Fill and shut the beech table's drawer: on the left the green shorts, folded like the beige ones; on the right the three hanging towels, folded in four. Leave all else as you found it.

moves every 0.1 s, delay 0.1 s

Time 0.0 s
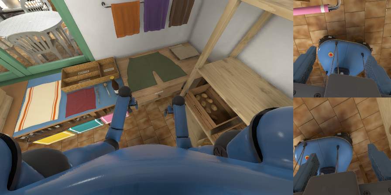C559 R553699328500600500600500508094e553652249 L469683336500600500600500508094e451649262 E495559

hold
E500490
E500464
E500431
E500404
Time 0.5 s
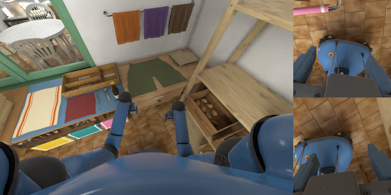C554 R553700327500600500600500508094e553653248 L469685334500600500600500508094e451651260 E495554

E500394
E500405
E500434
hold
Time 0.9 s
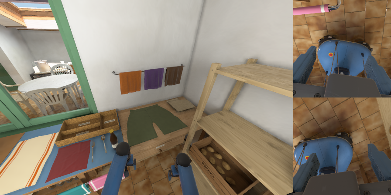C529 R553709322500600500600500509094e553662243 L468694329500600500600500508094e451660256 E495530

hold
hold
hold
hold
hold
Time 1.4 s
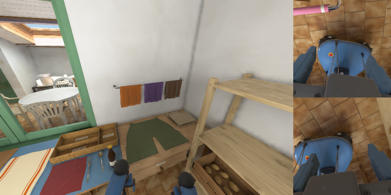C525 R553711322500600500600500509094e553664243 L468695329500600500600500509094e451662255 E495525

R500494500501500500500 L500497500501500500500
R500487501502500500500 L500493500502500500500
R500479502504500500500 L499491501503500500500
R500475503505500501500 L499493501503500500500
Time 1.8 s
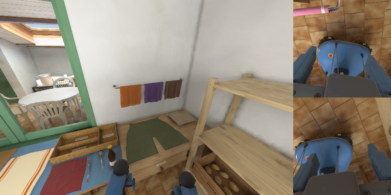C525 R553707322500600502600500509094e553664242 L468694329500600502600500509094e451662255 E495525

R500483502
hold
hold
hold
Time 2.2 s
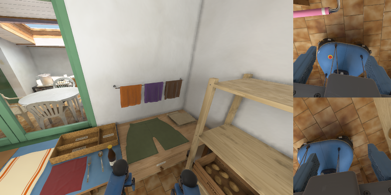C525 R553702323499600506600500509094e553664242 L468692329500600504600500509094e451662254 E495525

R500496503502500500500 L500497501502500500500
R499490506504500500500 L500494502504500501500
R499485510507500500500 L500490504506500501500
R499480513509500500500 L500487506509500501500
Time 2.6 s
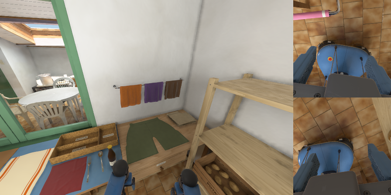C525 R552699325499599510600500509094e553664242 L468691330499600508600500509094e451662254 E495525

R499476516510500501500 L500483508511500501500
R499472518511500501500 L501480510512500501500
R499470519512500501500 L501478511513500501500
R498470519512500501500 L500477511513500502500
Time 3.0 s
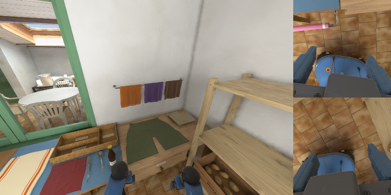C525 R552688332498597526600500509094e553664244 L468683334498597525600500509094e451662251 E495525

R498469519512500501500 L501476511512500502500
R498468519512500501500 L502474511512500501500
R499467519512500501500 L501473512512500501500
R499467519511500501500 L501472513511500501500
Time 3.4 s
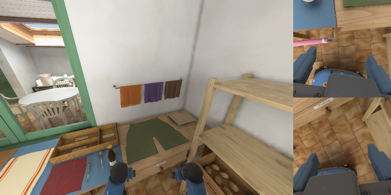C525 R551674341497590543600499509094e553664247 L469672339496590543600501509094e451663250 E495525

R498466519510500501500 L502470514511500501500
R498466519510500501500 L502469514511500501500
R498469517510500501500 L502471514509500501500
R499472514509500501500 L502474512508500501500
